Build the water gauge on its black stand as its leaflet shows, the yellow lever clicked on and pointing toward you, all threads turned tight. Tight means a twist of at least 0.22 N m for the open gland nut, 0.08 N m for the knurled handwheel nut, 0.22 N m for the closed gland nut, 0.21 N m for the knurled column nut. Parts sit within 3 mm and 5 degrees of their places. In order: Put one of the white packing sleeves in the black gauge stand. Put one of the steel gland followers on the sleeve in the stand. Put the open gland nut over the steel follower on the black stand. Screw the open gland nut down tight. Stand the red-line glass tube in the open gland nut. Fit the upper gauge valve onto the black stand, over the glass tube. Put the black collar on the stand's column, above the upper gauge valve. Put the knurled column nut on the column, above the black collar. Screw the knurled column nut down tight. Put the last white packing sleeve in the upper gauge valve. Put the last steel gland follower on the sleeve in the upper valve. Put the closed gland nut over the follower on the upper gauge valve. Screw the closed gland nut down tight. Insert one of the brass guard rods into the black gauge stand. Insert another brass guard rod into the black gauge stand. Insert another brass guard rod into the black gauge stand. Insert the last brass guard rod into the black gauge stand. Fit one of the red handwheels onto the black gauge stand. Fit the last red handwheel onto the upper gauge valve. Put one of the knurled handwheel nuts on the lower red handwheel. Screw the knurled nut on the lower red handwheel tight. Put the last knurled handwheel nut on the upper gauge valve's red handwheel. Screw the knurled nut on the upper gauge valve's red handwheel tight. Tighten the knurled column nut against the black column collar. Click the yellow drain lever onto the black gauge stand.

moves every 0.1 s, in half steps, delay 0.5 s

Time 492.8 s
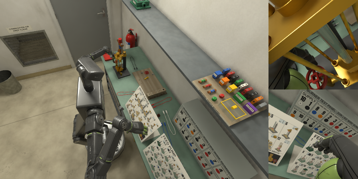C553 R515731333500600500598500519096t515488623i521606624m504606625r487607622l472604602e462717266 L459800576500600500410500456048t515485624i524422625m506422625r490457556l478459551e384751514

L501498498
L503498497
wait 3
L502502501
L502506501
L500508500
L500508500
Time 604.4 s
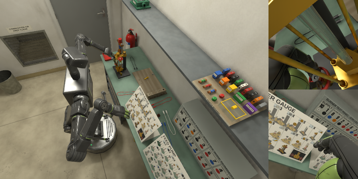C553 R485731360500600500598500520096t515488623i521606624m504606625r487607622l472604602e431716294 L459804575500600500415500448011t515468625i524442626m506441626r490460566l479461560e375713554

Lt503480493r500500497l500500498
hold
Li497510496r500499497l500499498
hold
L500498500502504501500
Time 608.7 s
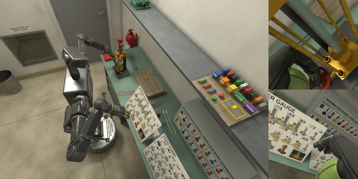C553 R485731360500600500598500520096t515488623i521606624m504606625r487607622l472604602e431716293 L459805575500600500401500484008t517466624i523443626m505443625r490457556l478458550e376713555

hold
L500498497500506500500
L500498497500510500500t493475490
L500498497500510500500
L500498497500510500500
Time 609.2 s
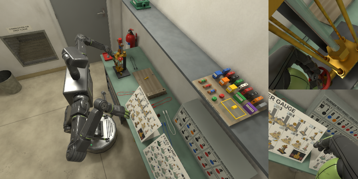C553 R485731360500600500598500520096t515488623i521606624m504606625r487607622l472604602e431716294 L459805575500600500401500490008t517466624i523443626m505443625r490457556l478458550e375714555

hold
hold
Lt492475489i498514494
hold
hold
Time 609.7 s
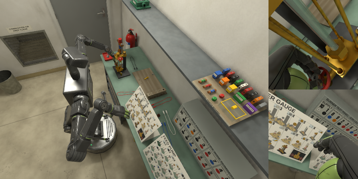C553 R485731360500600500598500520096t515488623i521606624m504606625r487607622l472604602e431716294 L459805575501600500400501495008t517466625i523443626m505443625r490457556l478458550e375716555

L500498500500506500500
L500498500500510500500t491475489i497512495
L500498500500510500500
L501498498500510500500
hold
Lt491476489i498509496m500514493
hold
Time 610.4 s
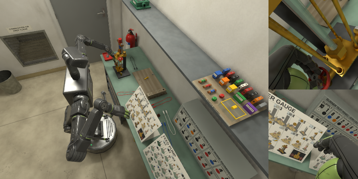C553 R485731360500600500598500520096t515488623i521606624m504606625r487607622l472604602e431716293 L459805575501600500400501499007t517466624i524445625m505443625r490457556l478458550e375717555

hold
Lt495487496i499504499m500507497
L500496500t501500500i500499500m500501500
L500484500t500502500i500498500m500498500
L500474500t500504500i500496500m500496500
L500468500t499508500i501489500m500491499r500501502l500501501
L498472499i500488500m501493499r500503503l501502505
L500484497t499504500i500491500m501495500r500502506l500501504
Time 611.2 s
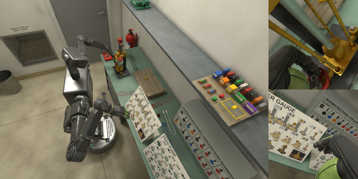C553 R485731360500600500598500520096t515488623i521606624m504606625r487607622l472604602e431716293 L459805574500600500400500504007t516466624i523446625m505441625r490457556l478458550e375717555

L500494497m501499500r500501504l501502504
Lt499499500l500501504
Lr500500502l501501504
L502496501500498500500r500500502
L513484509500492500500r500500502
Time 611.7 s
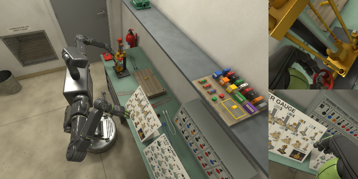C553 R485731360500600500598500520096t515488623i521606624m504606625r487607622l472604602e431716294 L459799575501600500400501504025t516474625i524435625m506433625r490459558l478460553e373715554

L527470518500484500500r500500502l500500501
L540456530502474501500r500500502
L549448538502468501500r500500502
L554442542500464500500
L555442540500464500500
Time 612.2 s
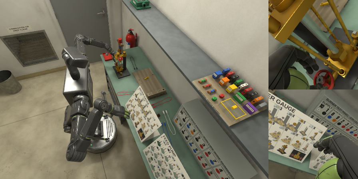C553 R485731360500600500598500520096t515488623i521606624m504606625r487607622l472604602e431716294 L460798575500600500400500503026t515474625i523433625m506432625r490459563l479461558e374715554

L555442540500464500500
L552442540501464498500
L552442540503464500500
L552442540502464501500
L555442540500464500500
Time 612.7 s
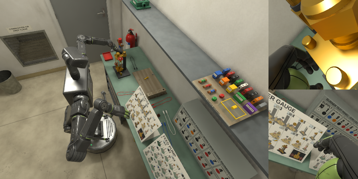C553 R485731360500600500598500520096t515488623i521606624m504606625r487607622l472604602e431716293 L472785584500600500403500476026t515474625i523433625m506432625r490459565l478461559e380720556

L555442540503464500500
L554440539503466500500
L551442536502468501500
L542452528502474501500
L528466519504482501500
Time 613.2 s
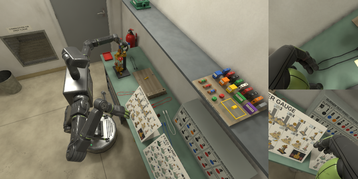C553 R485731360500600500598500520096t515488623i521606624m504606625r487607622l472604602e431716293 L487770596500600499417499445026t515474625i523433625m506432625r490459565l478461559e399737557

L512480510
L502490501503498500500
hold
hold
hold
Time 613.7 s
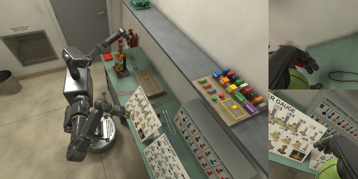C553 R486731360500600499598500520096t515488623i521606624m504606625r487607622l472604602e431716293 L500756606500600498436499423026t515474625i523433625m506432625r490459565l478461559e424735552

hold
L498498499 B503498497
B510490487
B520479474
B530469463
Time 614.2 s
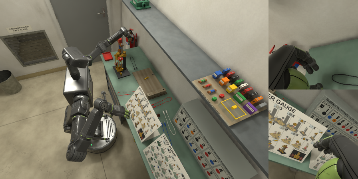C553 R485731360500600500598500520096t515488623i521606624m504606625r487607622l472604602e431716293 L501755607500600500438500422026t515474625i523433625m506432625r490459565l478461559e425734552

B536462456
B539458452
B537460453
B533465458
B525473467
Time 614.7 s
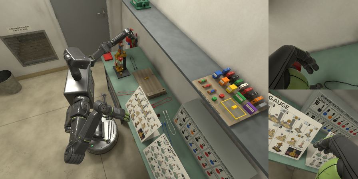C553 R488730349501600499599499513096t515488623i521606624m504606625r487607622l472604602e432718285 L521755594501600500433500426026t515474625i523433625m506432625r490459565l478461559e443734543

B516483479
hold
hold
hold
hold
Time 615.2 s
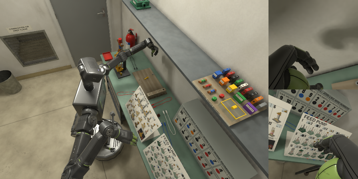C553 R499732315500600500600500496096t515488623i521606624m504606625r487607622l472604602e430717264 L572755551499600501421500438026t515474625i523433625m506432625r490459565l478461559e483734517

hold
hold
hold
hold
hold
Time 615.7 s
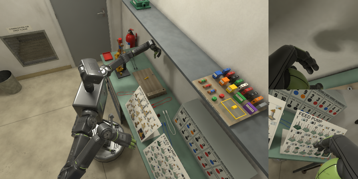C553 R497731315501600499600499495096t515488623i521606624m504606625r487607622l472604602e429717262 L573755550500600500421500439026t515474625i523433625m506432625r490459565l478461559e486734514

L495498502
L497504501
L497522501
L496546504
L496572504
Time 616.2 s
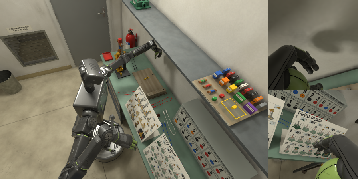C553 R498731314500600500600500495096t515488623i521606624m504606625r487607622l472604602e429716262 L574755549500600500421500439026t515474625i523433625m506432625r490459565l478461559e487734514

L496590503
L498596499
L498596499
L498596499
L496596498
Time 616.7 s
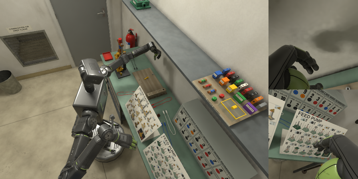C553 R498731314500600500600500495096t515488623i521606624m504606625r487607622l472604602e429716262 L574765550500600500421500439026t515474625i523433625m506432625r490459565l478461559e484739515

L496598498
L498592499
L498570499
L498544499
L496520498
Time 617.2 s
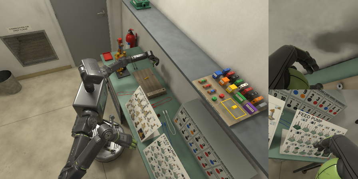C553 R498731314500600500600500495096t515488623i521606624m504606625r487607622l472604602e429716262 L574793550500600500421500439026t515474625i523433625m506432625r490459565l478461559e481749514

L496504498
L498496499
hold
hold
L498498499
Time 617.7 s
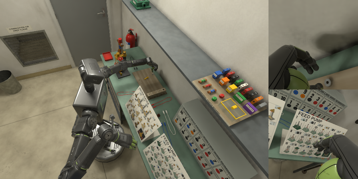C553 R498731314500600500600500495096t515488623i521606624m504606625r487607622l472604602e429716262 L574810550500600500421499439026t515474625i523433625m506432625r490459565l478461559e482755511

L497508496
L498522495
L497534492
L497542492
L496536496
L497524496
L498510499
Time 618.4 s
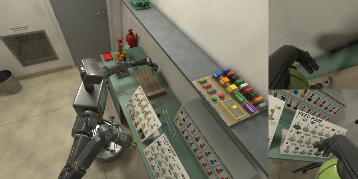C553 R498731314500600500600500495096t515488623i521606624m504606625r487607622l472604602e429716262 L574812550500600500421500439026t515474625i523433625m506432625r490459565l478461559e482756510

hold
hold
hold
L498498499
L498496499t501494499i500503500m500505500
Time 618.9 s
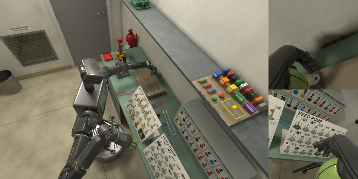C553 R498731314500600500600500495096t515488623i521606624m504606625r487607622l472604602e429716262 L573821549500600500421500439026t515474625i523433625m506432625r490459565l478461559e483759508

Lt501494500
Li500504500m500505500
Lt500496500i500504500m500505500
Lt500496500m500505500
L498496499t500495500i500504500m500505500
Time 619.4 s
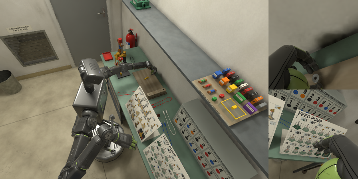C553 R498731314500600500600500495096t515488623i521606624m504606625r487607622l472604602e429716262 L573821548500600500421499439025t515473625i523433625m506433625r490459565l478461559e483759508

Lt500501500i500504501m500500499
Li500504500m500499499
Lt500494498i500500499m500503498
Lt501485496i499502498m500507498r500500498l501500498
L498496499r500500497
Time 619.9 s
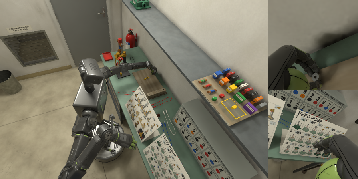C553 R498731314500600500600500495096t515488623i521606624m504606625r487607622l472604602e429716262 L573820548500600500421500439013t515467625i523439625m506440626r490459565l478461559e483759508

L498492499t501486496i499505499m499507498l501499497
L498484499i499506498m499508497r500500497
L498474499t501487496i499507498m499509497r500500497l501500498e495488511
L498468499l500500498e493484514
L498460499m500509496r500500497l500500498
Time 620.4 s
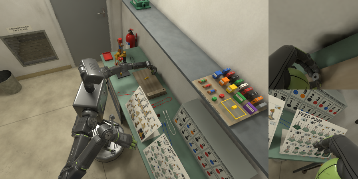C553 R498731314500600500600500495096t515488623i521606624m504606625r487607622l472604602e429716262 L573820548500600500421500439010t515465624i523439625m507440625r490459564l479461558e483759508

L498456499
L498470499t500486495m500508496r500499497l500499498
hold
hold
L508486479r500499498l500499498
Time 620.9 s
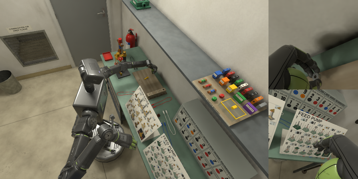C553 R498731314500600500600500495096t515488623i521606624m504606625r487607622l472604602e429716262 L574814549500600500421500439010t516465624i523440625m506441626r490460560l479460555e481756511

L516472459
L520448447
L515426447500502500500r499499499
L503410463500504500500t500485495m500509496
L491400482500506500500t500483495i499507498
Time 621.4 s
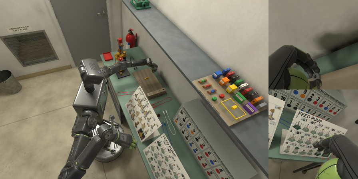C553 R498731314500600499600500495096t515488623i521606624m504606625r487607622l472604602e429716262 L574810547500600500421500439010t516465624i523440625m506441625r490459557l478459552e481755512

L484398492500506500500t500482493i499508497m499510495r500499500
L482396495500506500500
L483398494500506500500m499511495
L483398494497506501500t501482494
L478400491497508501500
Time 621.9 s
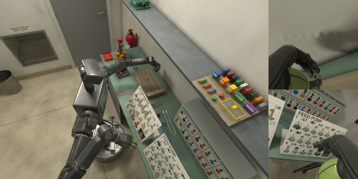C553 R498731314500600500600500495096t515488623i521606624m504606625r487607622l472604602e429716262 L577790536500600500419500441010t516465624i523440625m507441625r490457556l478458551e481750514

L468402488500514500500e488464514
L448416483500520500500e465468525
L430434478500528500500
L417460474499532502500
L410478470497536501500
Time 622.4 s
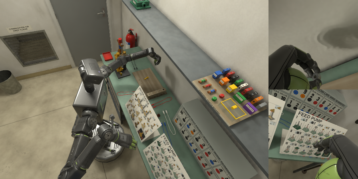C553 R498731314500600500600500495096t515488623i521606624m504606625r487607622l472604602e429716262 L572762535500600500416500447009t516465624i524441625m506441625r490457556l478458551e480741517

L408490469498538499500
L408494469498538499500
L409496467497538501500e371386507
L407496467497536501500e386400490
L407498467497536501500e397432482
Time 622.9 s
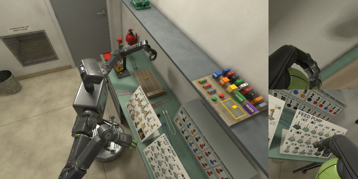C553 R498731314500600500600500495096t515488623i521606624m504606625r487607622l472604602e429717262 L553747529500600501404500470009t516465624i524441625m506441625r490457556l478458551e462733526

L409500467497536501500
L410500470497536501500
L413500472498536499500
L431500477498530499500
L453500483497520501500
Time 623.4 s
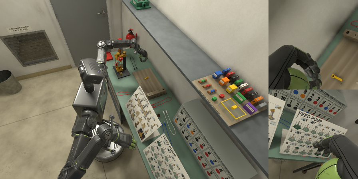C553 R498731314500600500600500495096t515488623i521606624m504606625r487607622l472604602e429716262 L528747520500600501400500506009t516465624i524441625m506441625r490457556l478458551e430709527

L478500491497510501500t499485495i499505498m500510495
Lt499487496i499504499m500509496
Lt499488496
hold
L500498500t499487496
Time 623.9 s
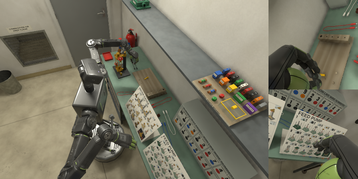C553 R498731314500600500600500495096t515488623i521606624m504606625r487607622l472604602e429716262 L508747513501600500406500533009t516465624i524441625m506441625r490457556l478458551e411706522

hold
Lt500486495 B497502500
B489509500
B477518500
Lt500485495i499505498m500510495 B466526500
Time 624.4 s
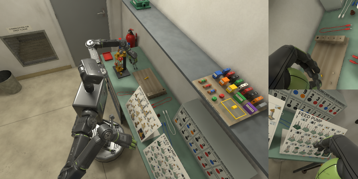C553 R498731314500600500600500495096t515488623i521606624m504606625r487607622l472604602e429716262 L507747513500600500406500535010t515466625i524440625m506441625r490457556l478458551e411706522

B458532500
Lt500484495i499506498 B455535499
B456535499
B461531500
Lt501482494m499511495 B470523500
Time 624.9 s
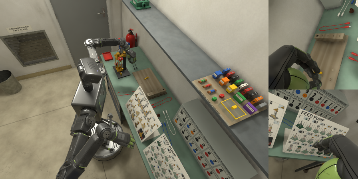C553 R491732320500600500600500495096t515488623i521606624m504606625r487607622l472604602e420716270 L500747519500600500406500535009t515465624i524440625m506441625r490457556l478458551e402706529

B481515500
B492506500
Lt502481493m498511494
hold
hold
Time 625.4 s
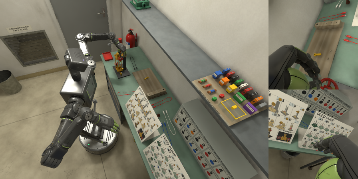C553 R467730341501600499600499495096t515488623i521606624m504606625r487607622l472604602e399716288 L476747540501600499406501535010t515466625i524441625m507441625r490457556l478458551e381706548

hold
hold
Lt500483494i498507498m500511495
hold
hold
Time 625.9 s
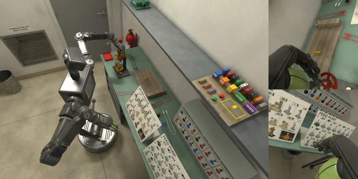C553 R467732340500600500600500495096t515488623i521606624m504606625r487607622l472604602e397716290 L476747540500600500406500535009t516465624i524441625m505442625r490457556l478458551e379706549

hold
L499498497
hold
Lt499483494
hold
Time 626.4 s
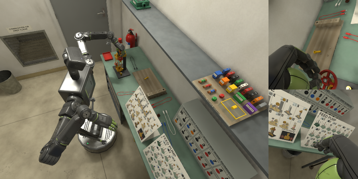C553 R466731341500600499600500495096t515488623i521606624m504606625r487607622l472604602e397716290 L475747541500600500406500535009t516465624i523440625m505442625r490457556l478458551e379706549

hold
L499506497
L495514497
L495516497
L496514498
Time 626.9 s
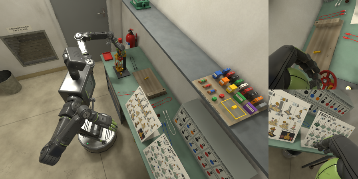C553 R466731341500600499600500495096t515488623i521606624m504606625r487607622l472604602e397716290 L475747541500600500406500535009t516465624i523440625m505442625r490457556l478458551e379706549

L498508499
Lt498483494m500512494
hold
hold
L499504497504498502500
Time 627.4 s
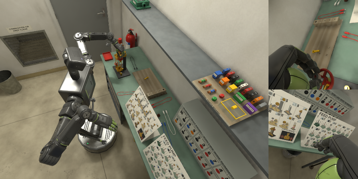C553 R466731341500600500600500495096t515488623i521606624m504606625r487607622l472604602e397716290 L474750540500600500406500535009t516465624i523440625m505442625r490457556l478458551e378706549

L499508497506500501500
L501510498505500498500
L501508498505500498500
L501504498
hold
